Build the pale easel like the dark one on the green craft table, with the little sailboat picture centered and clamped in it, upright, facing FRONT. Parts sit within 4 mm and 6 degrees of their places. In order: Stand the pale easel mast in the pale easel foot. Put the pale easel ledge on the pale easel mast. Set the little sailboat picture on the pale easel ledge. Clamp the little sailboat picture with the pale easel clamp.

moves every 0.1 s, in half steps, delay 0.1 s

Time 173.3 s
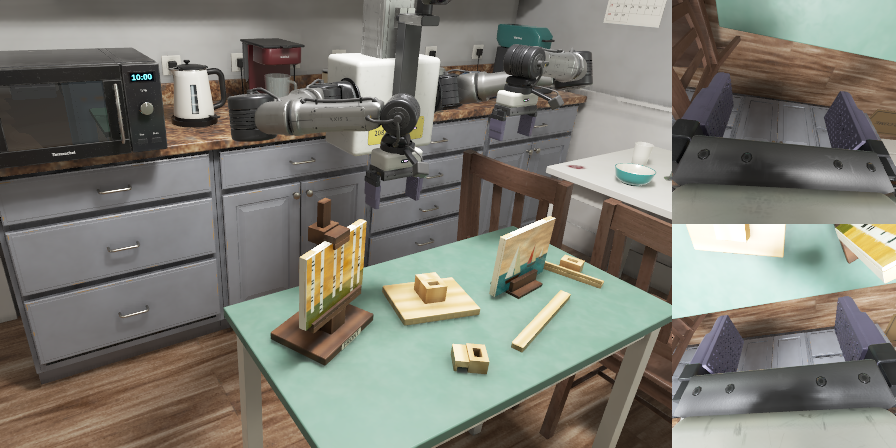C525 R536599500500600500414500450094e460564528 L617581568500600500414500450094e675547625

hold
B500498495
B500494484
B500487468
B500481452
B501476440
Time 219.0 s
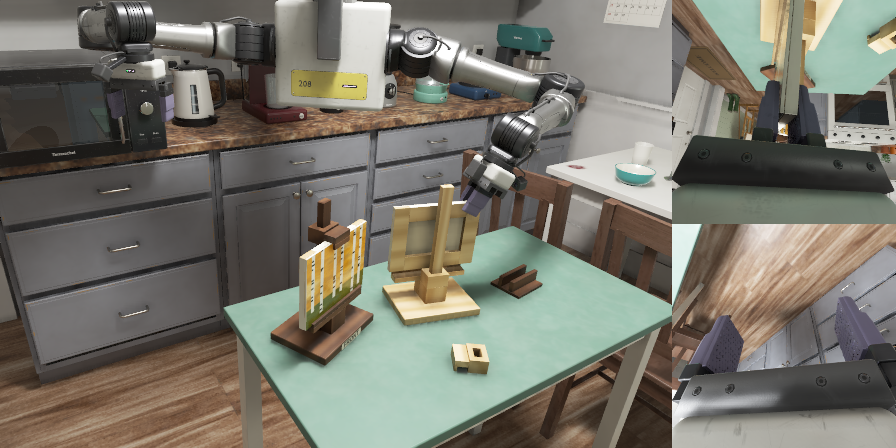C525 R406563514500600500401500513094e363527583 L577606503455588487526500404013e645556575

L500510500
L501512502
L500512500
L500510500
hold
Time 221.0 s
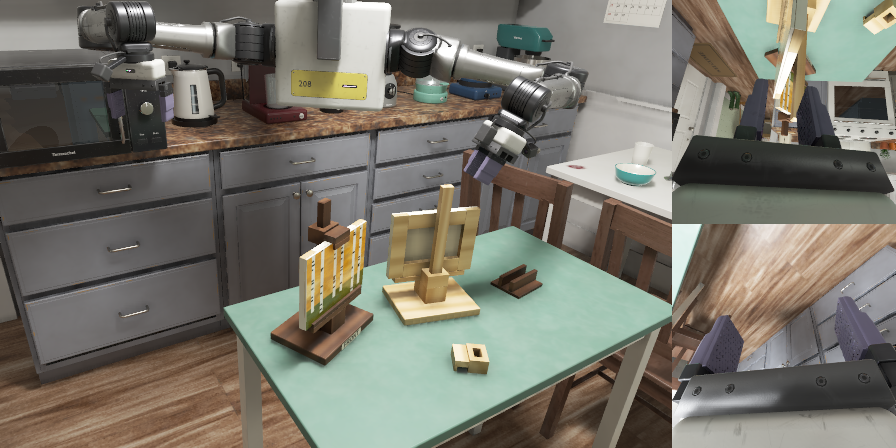C525 R406563514500600500401500513094e363527583 L579581506455589488526500404032e648548578

L477406533
L486446521
hold
hold
hold
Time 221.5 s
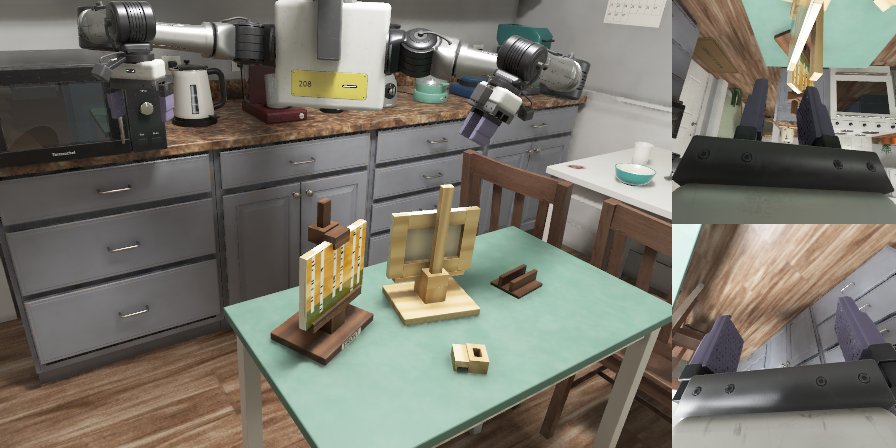C525 R406563514500600500401500513094e363527583 L576568511455589488526500404032e648545577

hold
hold
L499502498
hold
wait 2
R500500497 B501500498
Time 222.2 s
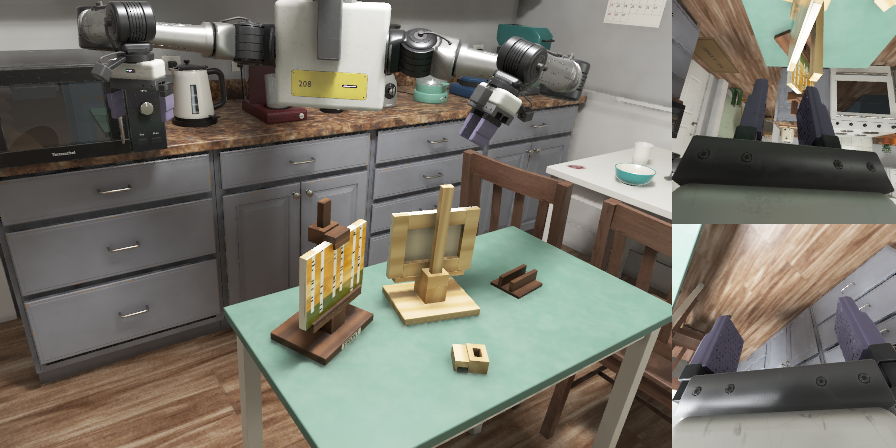C525 R406563514500600500401500513094e363527583 L576568511455589488526500404032e648546577

B503498489
B505493474
L496500498 B508489458
R494498502 B512486444
B514484434
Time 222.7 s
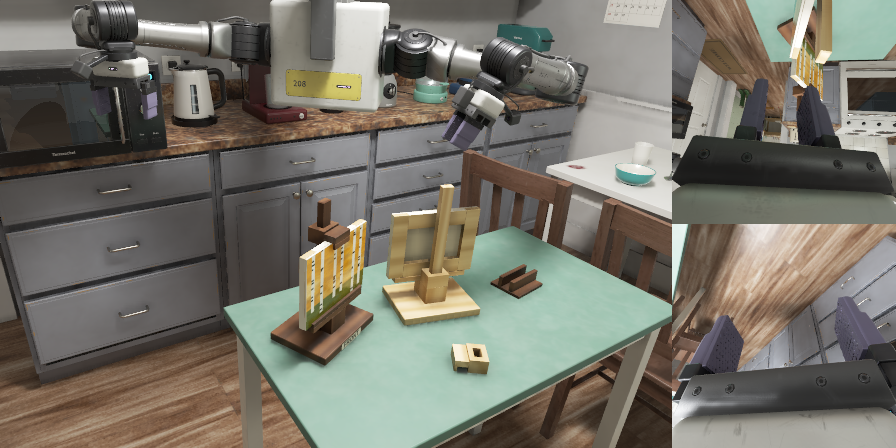C525 R386563525500600500403500526094e354527595 L554568499454589494513500401032e636546559

B516483428
B517484428
B517486430
B516488438
B514491449
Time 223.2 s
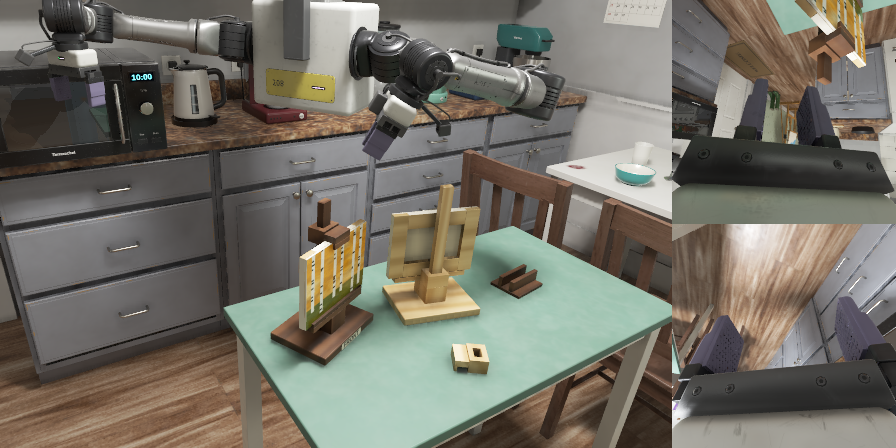C525 R354563550500600500413500549094e341527627 L510568483454589506488500401032e605546521

B510494464
B505497480
hold
hold
hold
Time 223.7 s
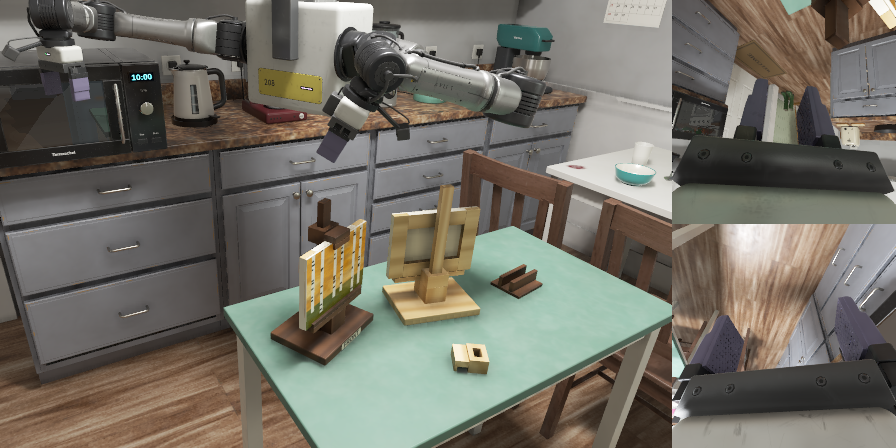C525 R349563556500600500415500553094e339527636 L502568481454589508483500401032e595546511

L500500500
hold
hold
L535520480500500500540
L570542463500498500500
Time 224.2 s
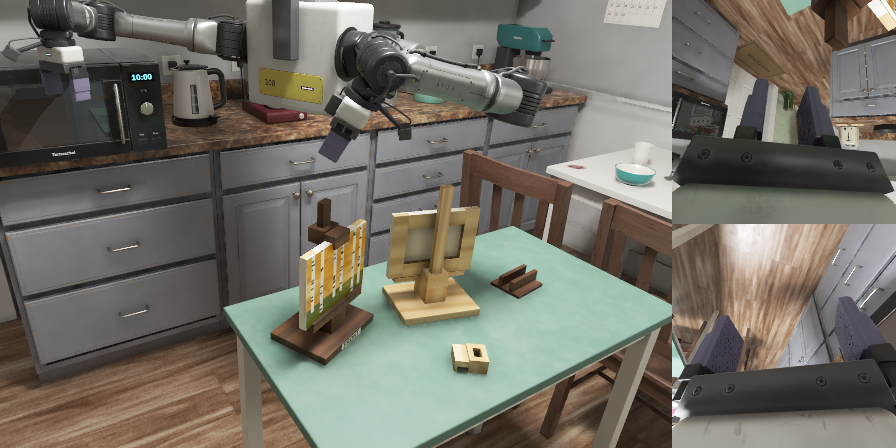C525 R349562555500600500415500553094e339527636 L506571479454589508483500401032e596545513

L590554453
L588554454
L584554455500498500500
L584556455
L584558455499498498500
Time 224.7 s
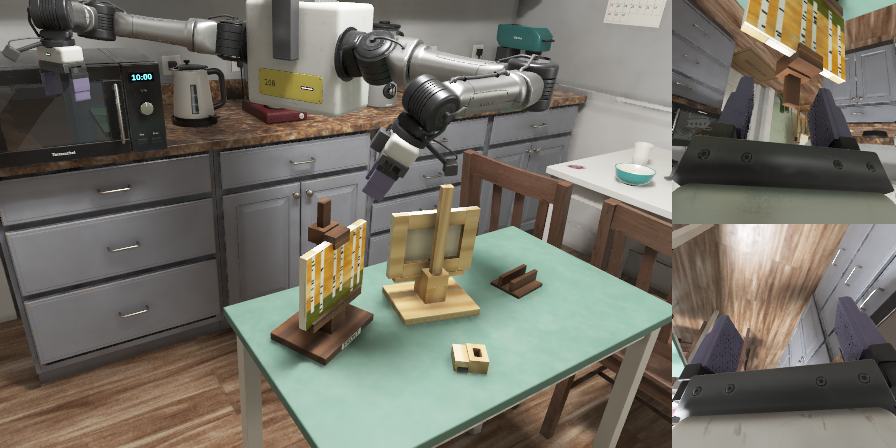C525 R349563555500600500415500553094e339527636 L526584468454588508485501401065e606539522

L582560456499498498500
L581562457
L581564457499498498500
L578566457499496498500
L575568459
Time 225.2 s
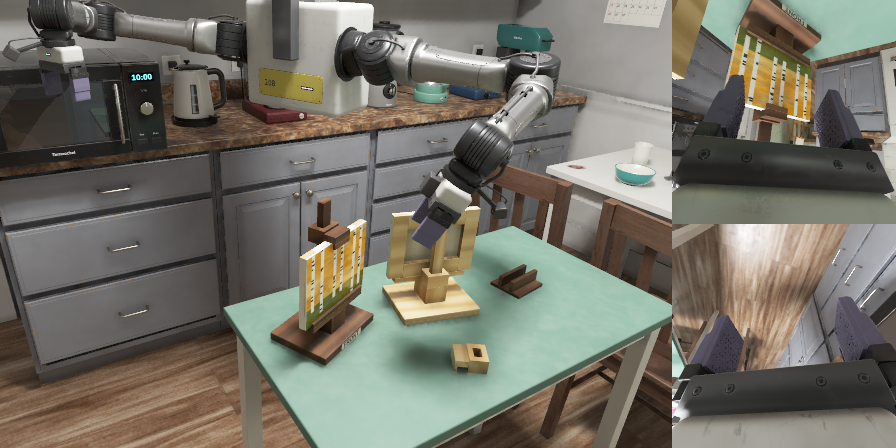C525 R349563555500600500415500553094e339527636 L548600457454589506487500401072e607539524

L573572461
L572574462500498500500
L567578463
L563582466499498498500
L555588470499498498500
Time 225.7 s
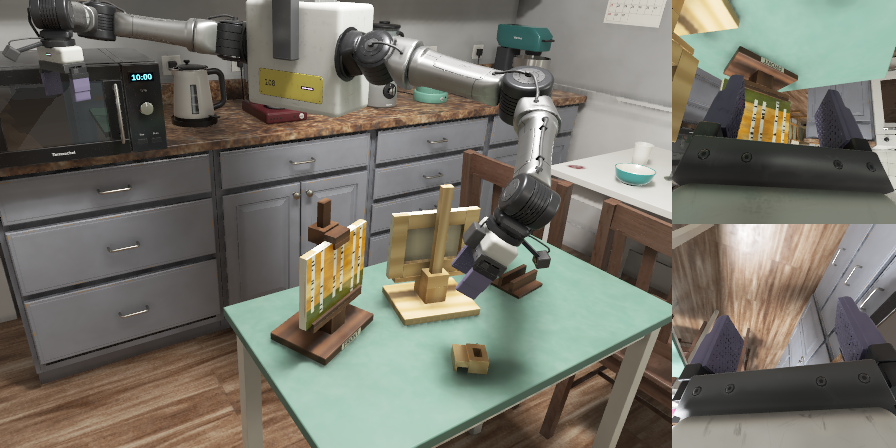C525 R349563555500600500415500553094e339527636 L568622447454589505488500401072e602549519

L548594473
L531598481499498498500
L517592489e457556478
L508560497500498497500
hold
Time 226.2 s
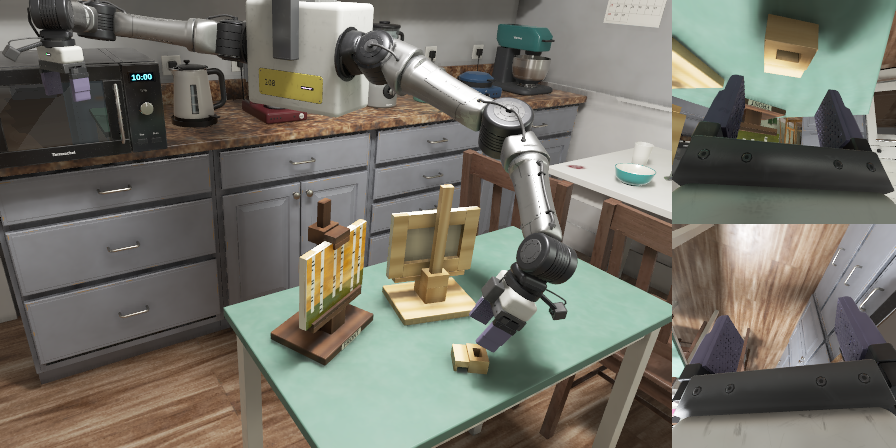C525 R349563556500600500415500553094e339527636 L574642443455589505490500401072e592563514

hold
L500500500500500500500
hold
L497500500
hold
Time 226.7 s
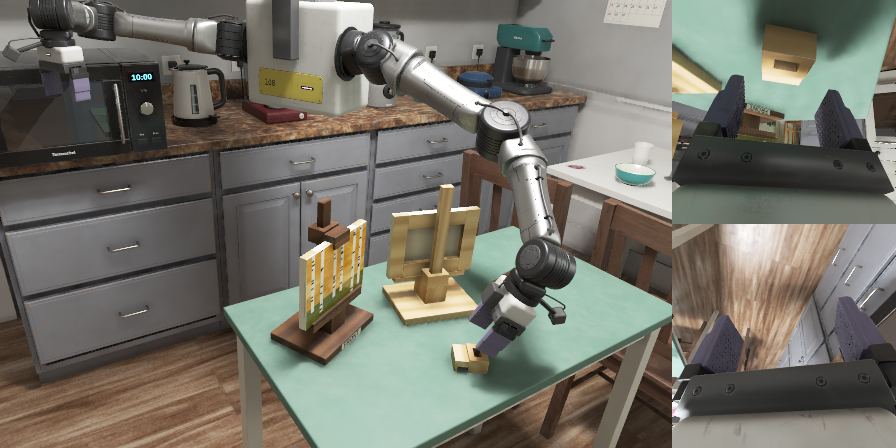C525 R349563555500600500415500553094e339527636 L574642443455589505490500401072e592563513

hold
hold
L501498502
L501498502
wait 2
L500524500
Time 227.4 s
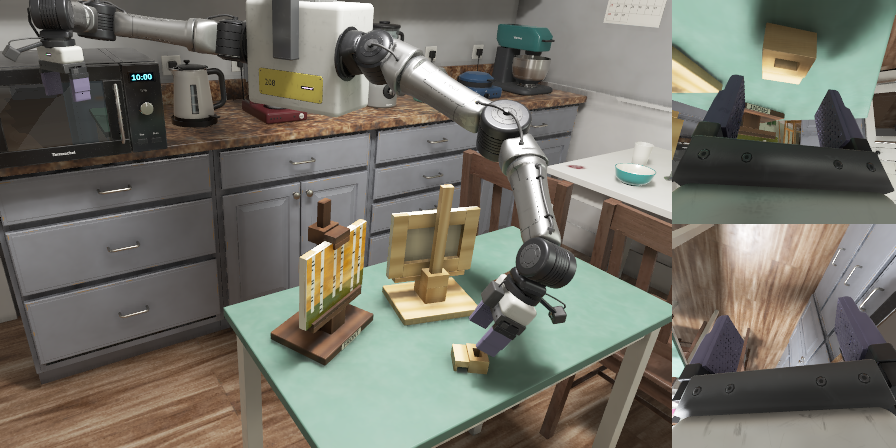C525 R349563555500600500415500553094e339527636 L574642443455589505490500401072e593563514

L501548502
L500554503
L498544501500500500467
L502528499
L502516499
